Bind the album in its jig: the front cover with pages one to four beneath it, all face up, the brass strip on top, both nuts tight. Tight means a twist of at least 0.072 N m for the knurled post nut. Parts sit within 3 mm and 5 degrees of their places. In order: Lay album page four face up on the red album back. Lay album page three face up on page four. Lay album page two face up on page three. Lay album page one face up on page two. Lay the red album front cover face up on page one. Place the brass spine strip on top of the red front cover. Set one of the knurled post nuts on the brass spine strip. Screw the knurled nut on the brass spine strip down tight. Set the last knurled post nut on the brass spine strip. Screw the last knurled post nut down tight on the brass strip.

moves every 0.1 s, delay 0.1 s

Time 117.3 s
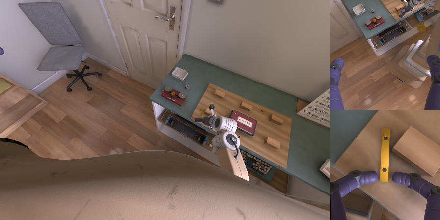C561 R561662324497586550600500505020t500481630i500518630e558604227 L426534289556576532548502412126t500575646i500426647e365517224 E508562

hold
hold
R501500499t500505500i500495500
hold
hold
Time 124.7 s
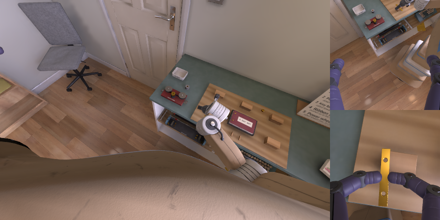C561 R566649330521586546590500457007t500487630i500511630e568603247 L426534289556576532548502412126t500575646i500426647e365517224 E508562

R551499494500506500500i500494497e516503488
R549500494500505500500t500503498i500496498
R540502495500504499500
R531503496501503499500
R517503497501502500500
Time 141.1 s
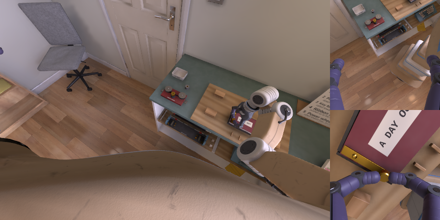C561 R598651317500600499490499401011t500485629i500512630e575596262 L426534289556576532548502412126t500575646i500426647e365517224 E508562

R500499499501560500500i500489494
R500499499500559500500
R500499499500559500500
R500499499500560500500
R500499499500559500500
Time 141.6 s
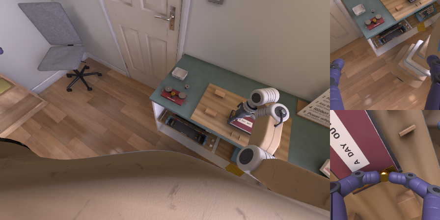C561 R598651316500600500406500466011t500485629i500512630e575599257 L426534289556576532548502412126t500575646i500426647e365517224 E508562

R501499499500559500500
R501499500500559500500
R501499500500561500500
R501499500500559500500
R501499499500558500500
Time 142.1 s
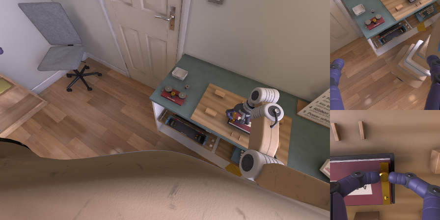C561 R598651317500600500428500569011t500485629i500512630e576600254 L426534289556576532548502412126t500575646i500426647e365517224 E508562

R501499499500558500500
R501499500500560500500
R501499500500560500500
R501499499500559499500
R501499499500559499500
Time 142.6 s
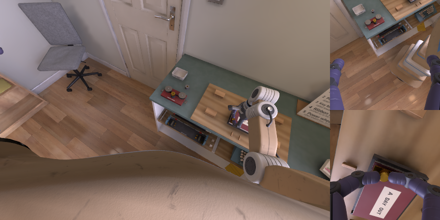C561 R598651317500600500529501596011t500485629i500512630e579600253 L426534289556576532548502412126t500575646i500426647e365517224 E508562

R501499499501560500500
R501499499501560500500
R501499499500560500500
R501499499500559500500
R501499499500560500500
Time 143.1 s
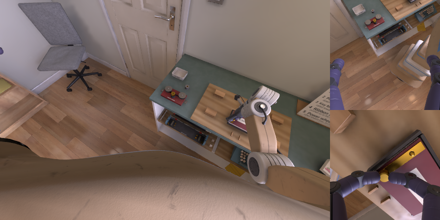C561 R598651317500600500596500528011t500485629i500512630e582599254 L426534289556576532548502412126t500575646i500426647e365517224 E508562

R501499499500559500500
R501499499500559500500
R501499499500559500500e507493512
R500499498500560500500e505494509
R500499498500560500500e502498503
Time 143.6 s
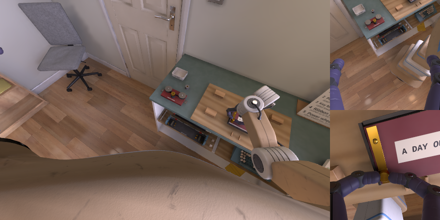C561 R598652317500600500567500426011t500485629i500512630e585597258 L426534289556576532548502412126t500575646i500426647e365517224 E508562

R500499498500560500500e500500500
R500499498500560500500e500500501
R500499499500560500500e500499502
R500499499500560500500
R500499499500558501500e501498505
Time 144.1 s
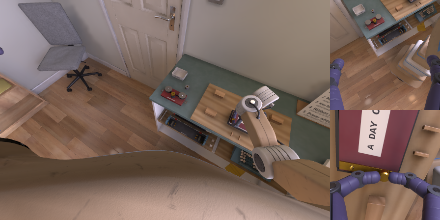C561 R598652316501600500453500412011t500485629i500512630e586596258 L426534289556576532548502412126t500575646i500426647e365517224 E508562

R500499499500542501500
R501499499500518500500
hold
hold
Rt500505498i500493497
R501498499t500501499i500498499
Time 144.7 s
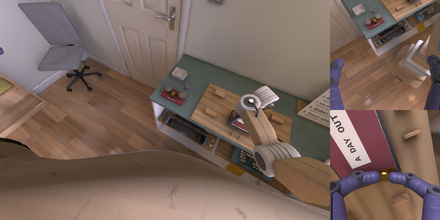C561 R598652316500600500417500444011t500485629i500512630e587596260 L426534289556576532548502412126t500575646i500426647e365517224 E508562

R500497499t500498500i500501500
R500496499500496500500t500496500i500503500
R501496499500475500500t500494500i500507500
R501497499500453500500t500496500i500507500
R500498499500443501500
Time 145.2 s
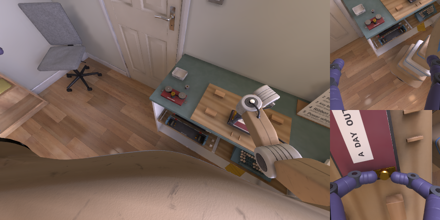C561 R598651316500600500434500425021t500480630i500517631e588596259 L426534289556576532548502412126t500575646i500426647e365517224 E508562

R501499499500440500500i500502500
R501499499500441500500
R501499499500442500500
R501499499501441500500
R500499499501440501500
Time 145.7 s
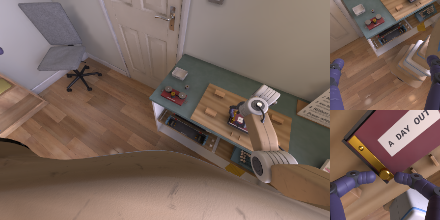C561 R598650317500600499537499407025t500479630i500520631e585598255 L426534289556576532548502412126t500575646i500426647e365517224 E508562

R500499499500440500500
R501499500500440500500
R501499500500440500500
R501499499500440501500
R501499499500441501500
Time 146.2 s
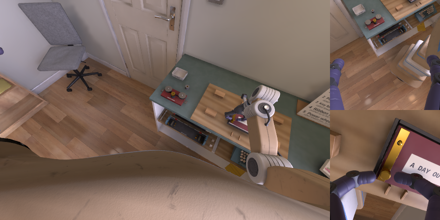C561 R598650317501600500600499492025t500479630i500520631e581600253 L426534289556576532548502412126t500575646i500426647e365517224 E508562

R501499499501441500500
R501499499501441500500
R500499499500440500500
R500499500500441500500
R500499500500441500500
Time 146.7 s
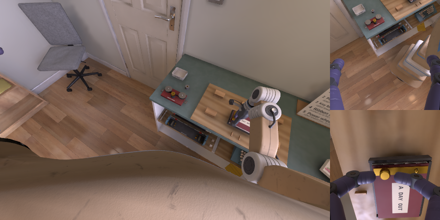C561 R598650317500600500551500586025t500479630i500520631e578600253 L426534289556576532548502412126t500575646i500426647e365517224 E508562

R500499499500441501500
R501499499500441500500
R500499499500441500500
R500499498499440500500
R501499499499441500500
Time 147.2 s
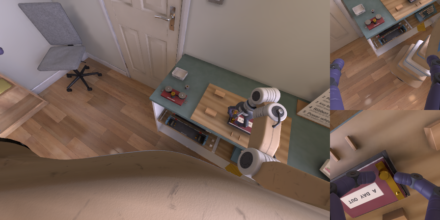C561 R598650317500600500446500584025t500479630i500520631e575600255 L426534289556576532548502412126t500575646i500426647e365517224 E508562

R501499499500440500500
R500499499500441500500
R501499499500441500500e498494513
R501499498500440500500
R500499499500440501500
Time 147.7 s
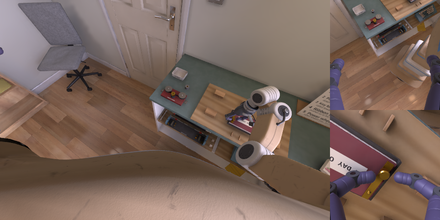C561 R598650317500600500401500489025t500479630i500520631e574598260 L426534289556576532548502412126t500575646i500426647e365517224 E508562

R501499499500441500500e501497505
R501499499500441500500e501499500
R501499498500440500500e501500500
R501499498500440500500e501499501
R501500499500440500500
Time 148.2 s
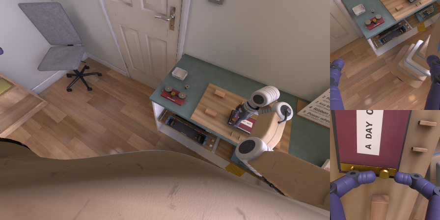C561 R598651316500600500465500406025t500479630i500520631e574596262 L426534289556576532548502412126t500575646i500426647e365517224 E508562

R502501499500444500500t500506501i500495500e504498503
R501502499500464500500
R501502499500486500500i500495500
Rt500503500i500495500
Rt500497500i500495500
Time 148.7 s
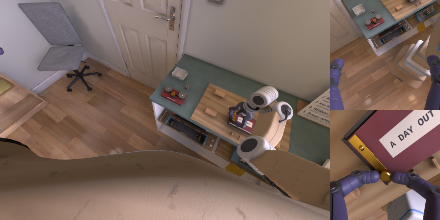C561 R598652317500600500529500404015t500484630i500516631e575596263 L426534289556576532548502412126t500575646i500426647e365517224 E508562

Rt500498499i500499499
Rt500502498i500495497
R500499499500505500500t500506496i500491494
R500499499500525500500t500507496i500489493
R500499499500547500500t500506497i500490494
R501499499501557500500t500507498i500489495
